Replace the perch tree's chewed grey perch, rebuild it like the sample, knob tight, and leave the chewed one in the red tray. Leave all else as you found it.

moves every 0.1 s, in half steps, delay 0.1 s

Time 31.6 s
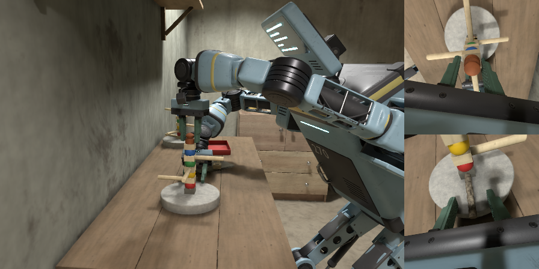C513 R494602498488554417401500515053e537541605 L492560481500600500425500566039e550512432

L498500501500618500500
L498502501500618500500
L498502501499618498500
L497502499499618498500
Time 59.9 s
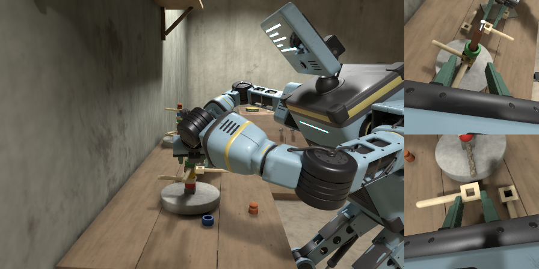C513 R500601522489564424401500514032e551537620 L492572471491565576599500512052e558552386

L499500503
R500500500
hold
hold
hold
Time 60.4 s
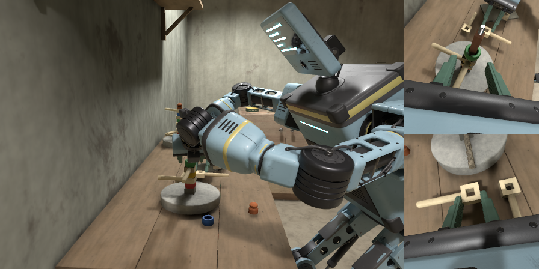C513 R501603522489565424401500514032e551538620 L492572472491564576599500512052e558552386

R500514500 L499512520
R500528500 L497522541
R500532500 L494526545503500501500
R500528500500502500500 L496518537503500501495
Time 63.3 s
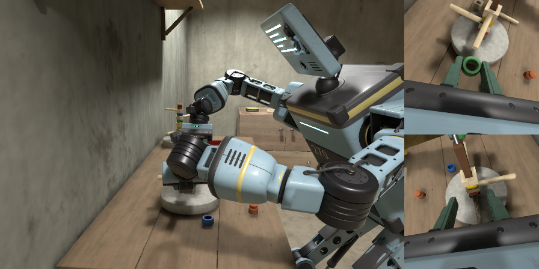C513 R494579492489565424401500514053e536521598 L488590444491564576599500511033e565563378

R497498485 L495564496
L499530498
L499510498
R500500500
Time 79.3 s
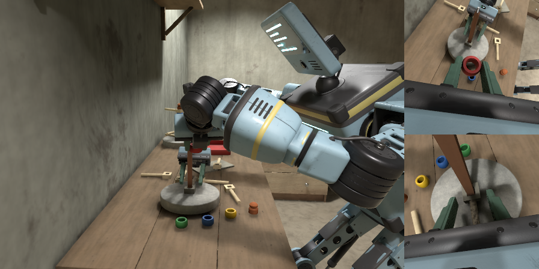C513 R492600482489563423401500514053e529532588 L497553438491565576599500512033e569545372

R497510478
R499506491498500501471
hold
hold
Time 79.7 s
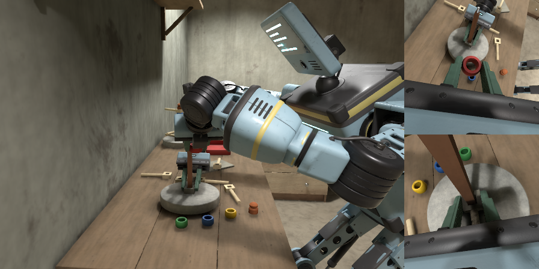C513 R492601479489562422401500514033e527534586 L497553438491565576599500512033e569545372

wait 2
R500498500
R500492500
R500470500
R500446500502500499500
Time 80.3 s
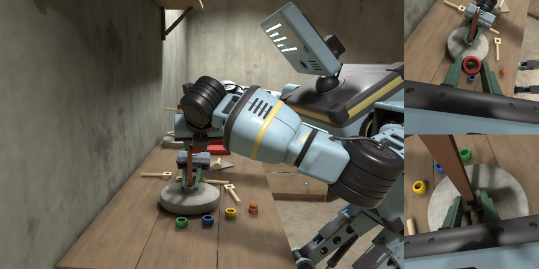C513 R492599479489562422401500514032e528532586 L497553438491565576599500512033e569545372

R500426500
R500414500
R500408500502500499500
R502406499503500501500
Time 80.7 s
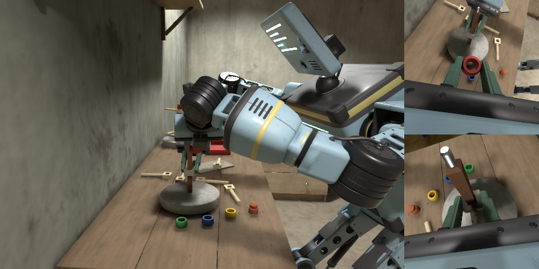C513 R492581479490563423401500514032e531522587 L497553438491565576599500512033e569545372

R502408499503500501500
R502410499
R500412500502500499500
R501418504
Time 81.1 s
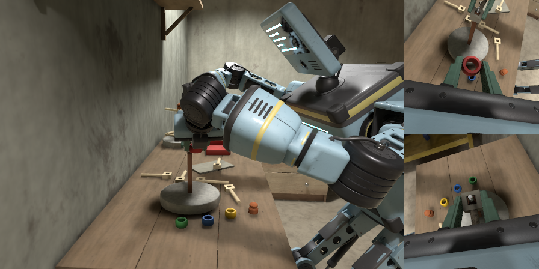C513 R492561479489564424401500514032e535512587 L497553438491565576599500512033e569545372

R509436528e522484529
R515456558500498500500
R521480592500496500500
R526500613500494500500
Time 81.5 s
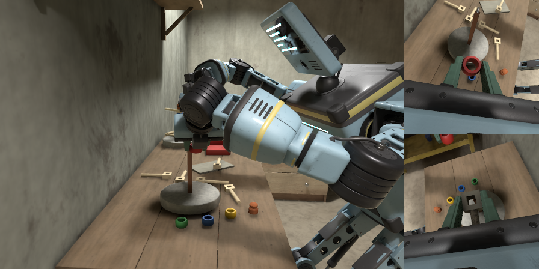C513 R495551491490564424401500513032e542510598 L497553438491565576599500512033e569545372

R530518622
R530526622500496500500
R529532621502494499500
R526534620502494499500
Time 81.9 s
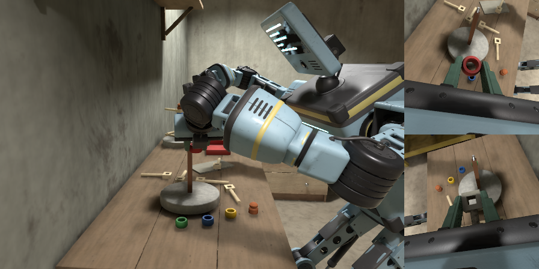C513 R501555517493564424400500510032e555521619 L497553438491565576599500512033e569545372

R525536618
R528540619502496499500
R528542619502494499500
R527544617500494500500
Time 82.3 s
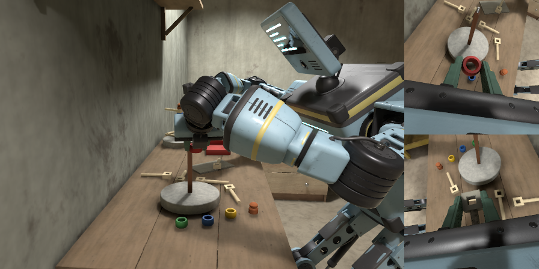C513 R506563543495564424400500506032e571534632 L497553438491565576599500512033e569545372

R525544618500496500500
R527546617502496499500
R527546617502494499500
R527548617
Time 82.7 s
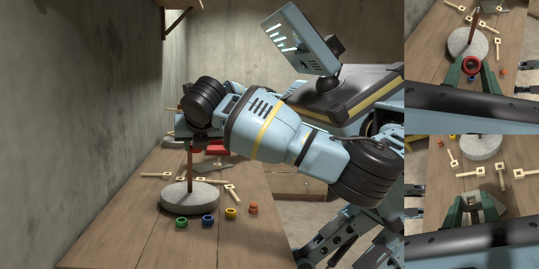C513 R512572569497564423400500503032e585547638 L497553438491565576599500512033e569545372

R527550617502496499500e547536509
R526550616502496499500e542524505
R526550616500496500500
R526552616500494500500
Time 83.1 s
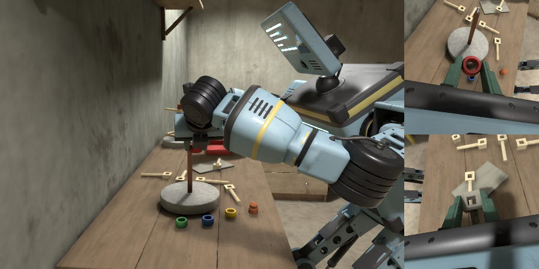C513 R518582594499564423400500500032e595554639 L497553438491565576599500512033e569545372

R525556611
R524556602502496499500
R517548575
R510536547502498499500
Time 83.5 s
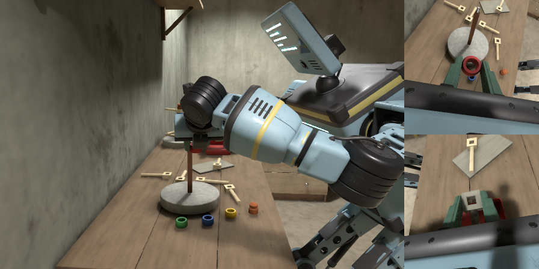C513 R523594615502564423400500498032e597556639 L497553438491565576599500512033e569545372

R503520522
hold
hold
hold
R499514498
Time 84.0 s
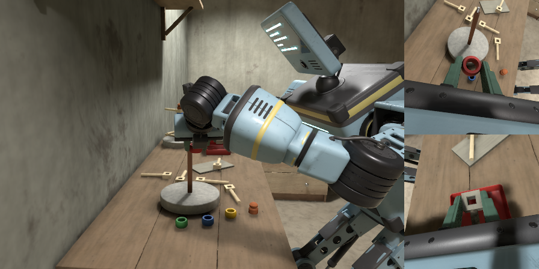C513 R523596617502564424400500497032e596556639 L497553438491565576599500512033e569545372

R497530499
R498542501
R498546501
R498540501
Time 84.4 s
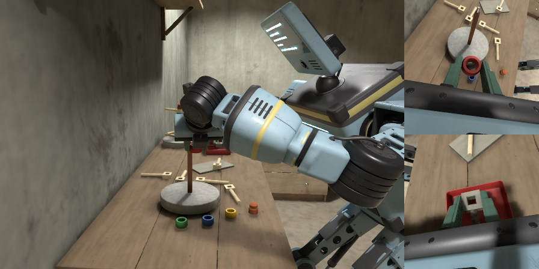C513 R523603617503564423400500497032e595555639 L497553438491565576599500512033e569545372

R497530499
R497518499
R500508500498500501510
R500502500498500501508
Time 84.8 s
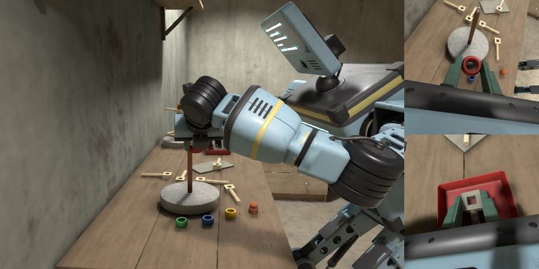C513 R522608617502564423400500497032e593555639 L497553438491565576599500512033e569545372

hold
hold
hold
R500498500
R500492500500500500513
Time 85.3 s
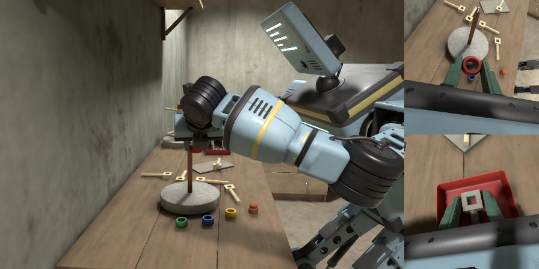C513 R522609617502564423400500497040e593555639 L497553438491565576599500512033e569545372

R501464502
R501438494e514500503
R499432467502504499500
R497444432502508499500
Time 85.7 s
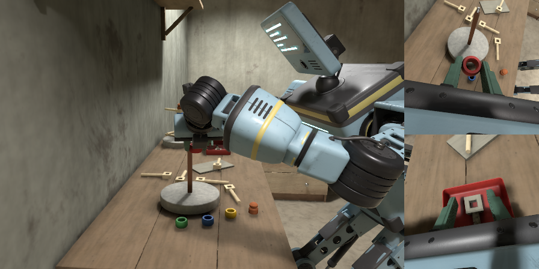C513 R522600616502564423400500497053e597555639 L497553438491565576599500512033e569545372

R493464398500510500500
R492486377500510500500
R489500367500510500500
R490510364500512500500
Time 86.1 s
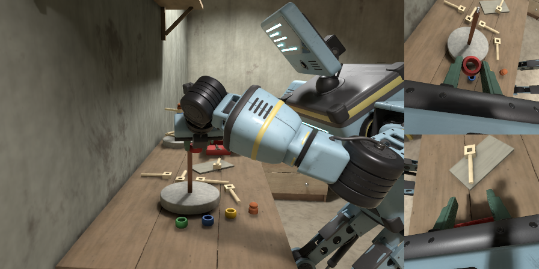C513 R521593597497565424400500504053e600558639 L497553438491565576599500512033e569545372

R489516367500512500500
R488518375498510501500
R489524406498508501500
R494526441499506498500
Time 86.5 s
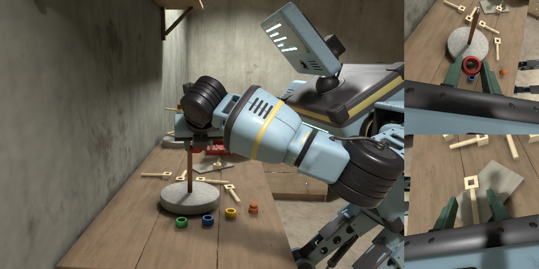C513 R519596565491565424401500512053e593554639 L497553438491565576599500512033e569545372

R498518475
R498506494
R500502500
hold
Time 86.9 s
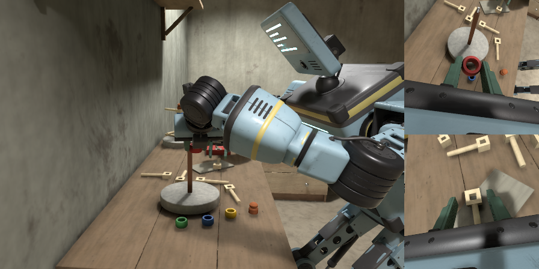C513 R518599560490564424401501514053e591553639 L497553438491565576599500512033e569545372

hold
hold
R498516489498500501500
R496532481497502502500
R495536479
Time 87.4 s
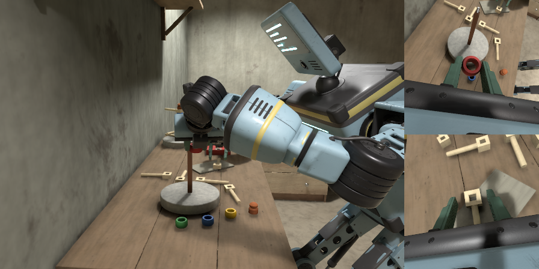C513 R518602559489564424401500514053e591553639 L497553438491565576599500512033e569545372

R496528483498500501491
R498516489
R499508496498500501478
hold
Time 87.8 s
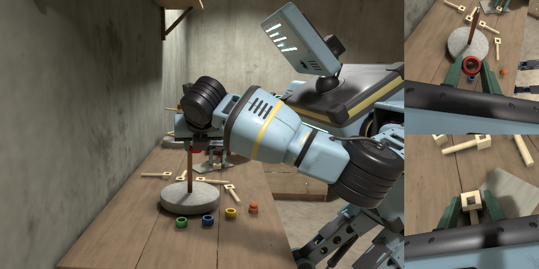C513 R518607556488563423401500515037e587550638 L497553438491565576599500512033e569545372

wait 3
R500500500
R500494500
R500472500503500498500
R499450496506500498500
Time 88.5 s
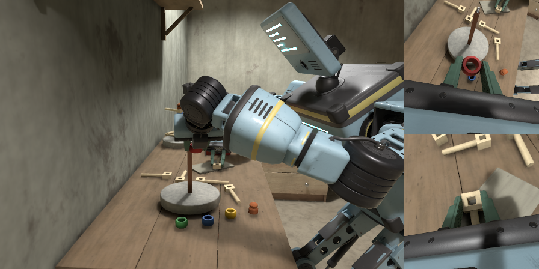C513 R518606556488563423401500515032e587551638 L497553438491565576599500512033e569545372

R491436472
R480432446
R473430421
R468428410e422440474
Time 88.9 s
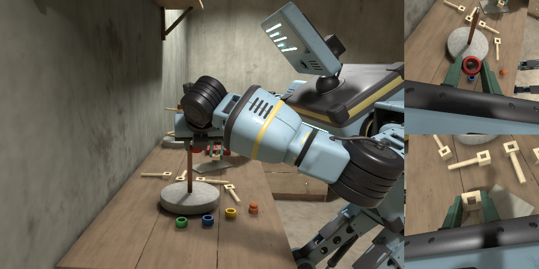C513 R515592548489565424401500515032e579543636 L497553438491565576599500512033e569545372

R467430406
R469432405
R468430403
R467434402
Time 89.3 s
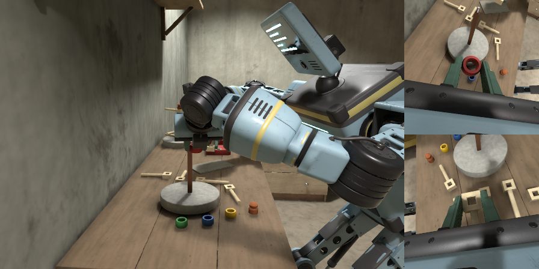C513 R508577527489565424401500514032e561529626 L497553438491565576599500512033e569545372

R467436402
R467436402e437448425
R466436400e442452418
R466442400
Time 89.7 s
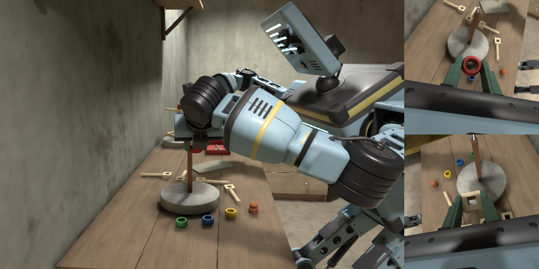C513 R501563505489565424401500514032e547516609 L497553438491565576599500512033e569545372

R463452399
R465464403
R473484424500498500500
R482500452
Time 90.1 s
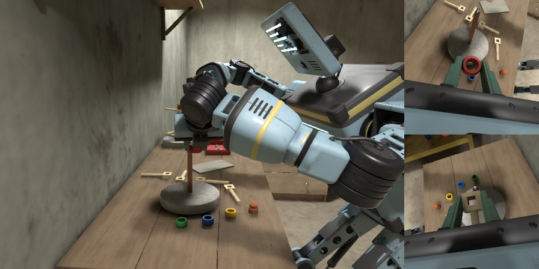C513 R493553483489565424401500514032e538509590 L497553438491565576599500512033e569545372

R489506481498500501500
R497502495
hold
hold
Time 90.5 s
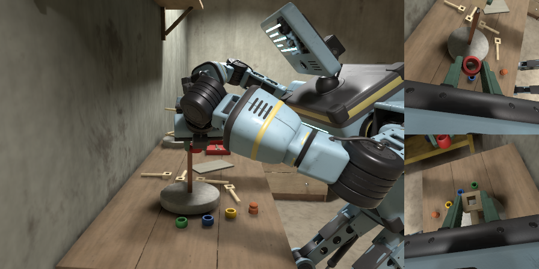C513 R492554479490564424401500514032e536510587 L497553438491565576599500512033e569545372

R500514500
R500526500
R500536500
R500544500
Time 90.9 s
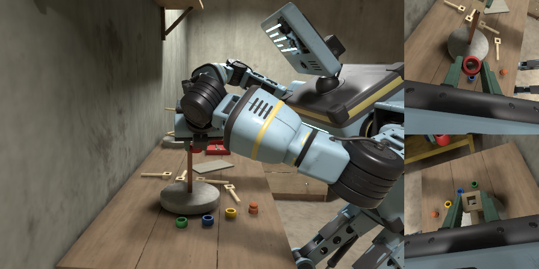C513 R492558479490564424401500514032e535511587 L497553438491565576599500512033e569545372

R500562500
R500578500
R500588500502500499500
R498586501
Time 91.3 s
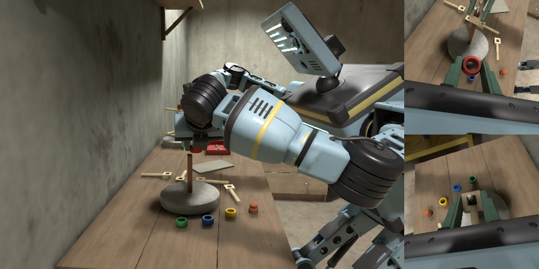C513 R492572479490564424401500514032e532517587 L497553438491565576599500512033e569545372

R500584500
R500584500
R498576501
R498566501e488542496
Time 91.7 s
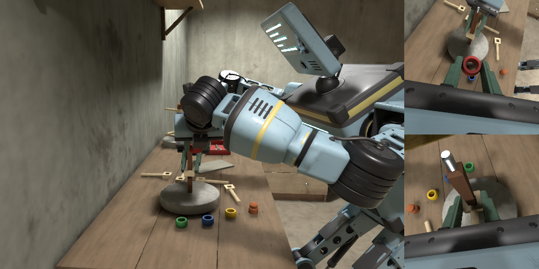C513 R492590479490564424401500514032e529526585 L497553438491565576599500512033e569545372

R498550501e491536497
R498538501e493526497
R500522500e496516498
R500510500500500500510e499508503
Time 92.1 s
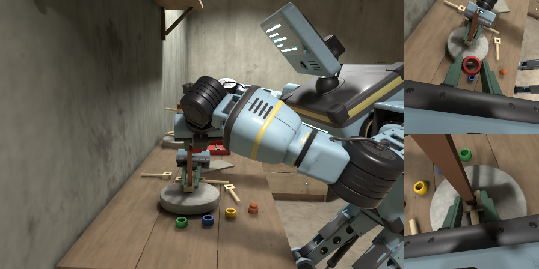C513 R492600479490564424401500514032e527532584 L497553438491565576599500512033e569545372

R500504500500500500508e499504498
R500500500e500500500
Re500500500
R500498500
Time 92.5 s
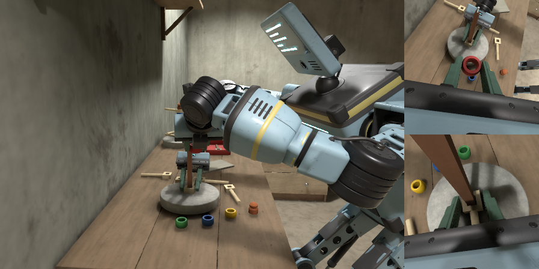C513 R492601479490564424401500514040e527533585 L497553438491565576599500512033e569545372

R500498500
R501494504502500499513
R505482528 L498500508
R507470556 L498498518
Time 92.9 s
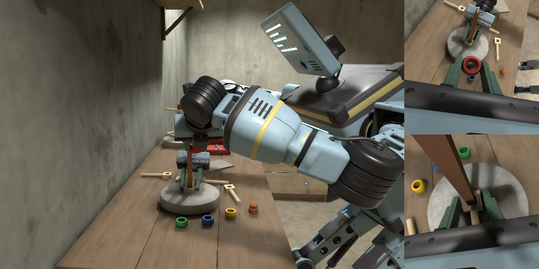C513 R492600480490565424401500513047e528532587 L497553438491565576599500512033e569545372

R496468580 L497494538
R484474591 L494492555
R471482600498500501500 L490492570e476488529
R463488605e543532567 L490492577e470488535
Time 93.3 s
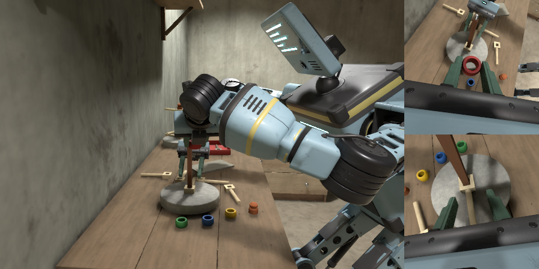C513 R490594498489565424401500514053e536533603 L496552448491565576599500512033e565543377

R458492609e538534559 L490494582e468492539
R456498610e534530550 L490502582e468496541
R454498606e528524534 L487502581e470492542
R452508603 L489508580e470496545
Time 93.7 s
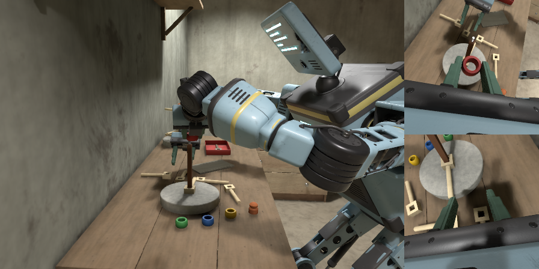C513 R482592518489564424401500514053e543539612 L494551463491565576599500512033e559542383

R452522596 L492510571e477496537
R454536582 L492510556
R468538549 L493506539
R481534518 L495502525
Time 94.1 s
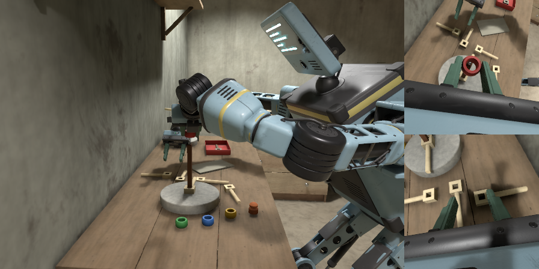C513 R470598541489564424401500514053e544545614 L491553480491565576599500512033e553541393

R491520501500502500500 L501500512
hold
hold
L500500500502500499500
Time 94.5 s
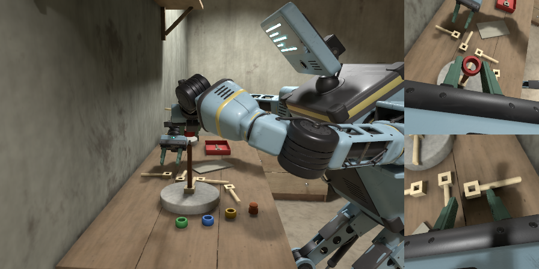C513 R469602541489564424401500515053e544546613 L491553482491564576599500512033e553541394

hold
L500502500
R501502497 L501514497
R499506496500498500500 L501528497
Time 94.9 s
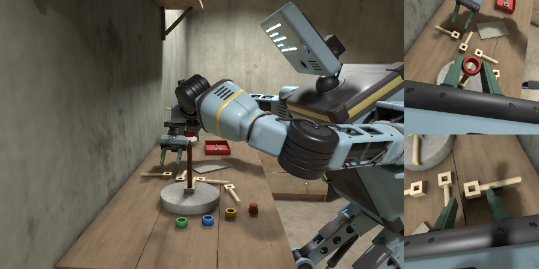C513 R469602541489564424401500515053e544546613 L491553482491564576599500512033e553542394

R499510491 L499536498
R499512491 L498540501
R499512491 L500554500
R497514492 L502570499
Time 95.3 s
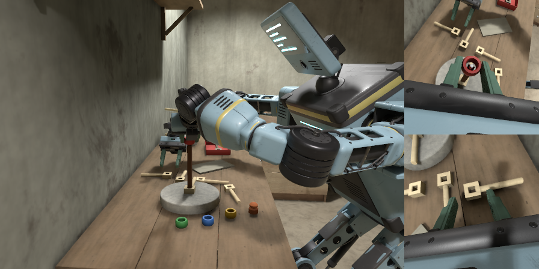C513 R469604540489564424401500514053e542547612 L491562482491564576599500512033e553547393

R496512491 L500576500
R497512492500498500500 L500576500
R499512491 L501576502
R499512491 L500574500
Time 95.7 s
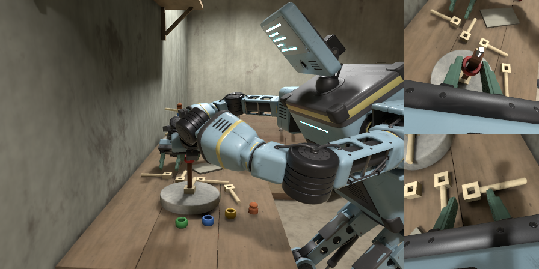C513 R468607538490564424401500513053e541549610 L491578482491564576599500512033e555556392

R499512491 L500568500
R498510494 L500560500
R498508494 L502546499
R499506496500498500491 L500532500
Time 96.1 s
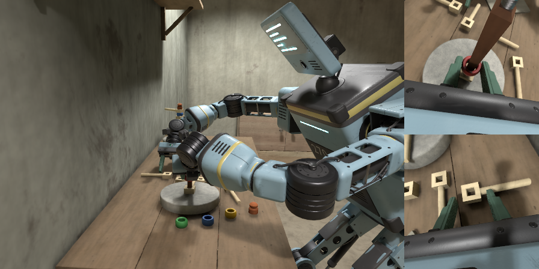C513 R468609536490564424401500513053e540549609 L491591482491564576599500512033e556562392

R499504498 L500518500
R500502500500500500470 L500510500500500500510
hold
R500500500
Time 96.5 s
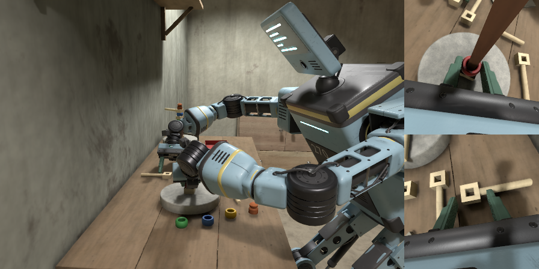C513 R468610536491564424401500512053e540550609 L491596482491564576599500512043e556565392

hold
hold
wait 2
R500498500 L500498500
R500492500 L502494496500500500510
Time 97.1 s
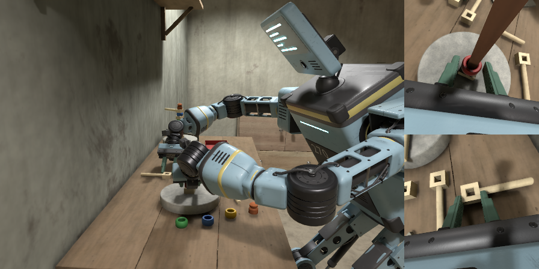C513 R468610536490564424401500512032e540550609 L491596482491564576599500512043e556565392

R500472500 L503480472e508484480
R502448496 L509470443e519480460
R509430482 L533472424e538486438
R519418463 L557482417e556494423
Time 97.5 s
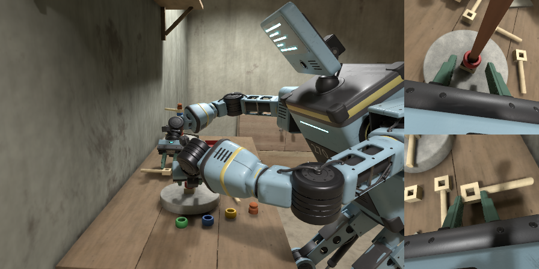C513 R468602535490564424401500512032e541545610 L493592474491564576599500512053e561562384

R524410447 L579494417e574500416
R529406436 L594510421e586504417
R532406430 L599528432e592506425
R533406427 L592540447
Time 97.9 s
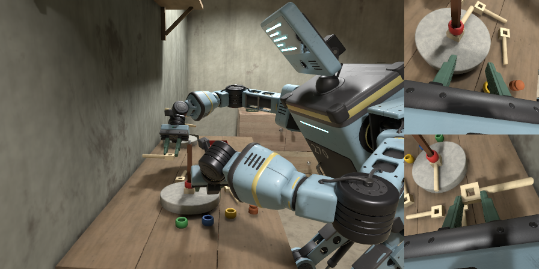C513 R473582523490564424401500512032e541534609 L511592456490564576599500512053e579562366

R534410426500502500500 L567544474
R535414423 L534538496
R535420420 L512524504
R538430414e489452459
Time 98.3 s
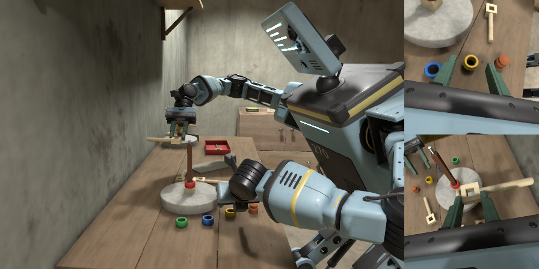C513 R481562507489564424401500513032e540522603 L523600451491564576599500512053e588565361

R542450406e486460454
R545472406
R534492426
R522504454
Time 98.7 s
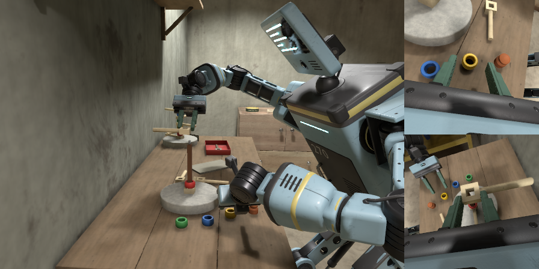C513 R490553487490564424401500513032e537514593 L523600451491564576599500512053e588565361

R508506480
hold
R500500500
hold
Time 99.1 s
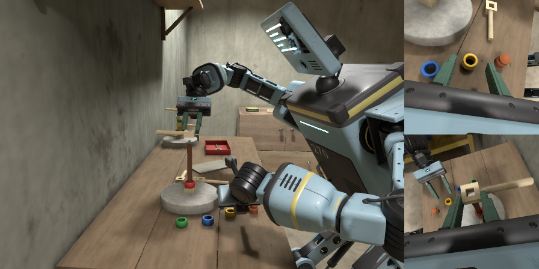C513 R492554483490564424401500513032e537513592 L523600452491564576599500512053e587565361

R500502500
R501514502500502500500 L499504503
R501526502 L499508506
R501534502 L498512508
R500544500 L500514510
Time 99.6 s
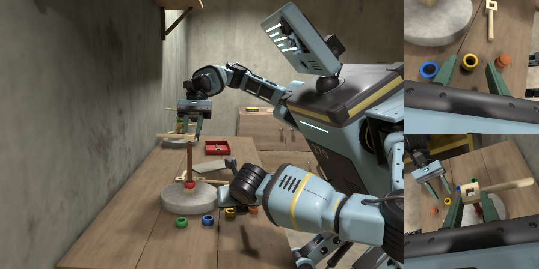C513 R492559483489564424401500514032e536514592 L523602453491564576599500512053e587565362

R500562500 L500516510
R500578500 L500516510
R500586500 L497514509
R500584500 L498514511
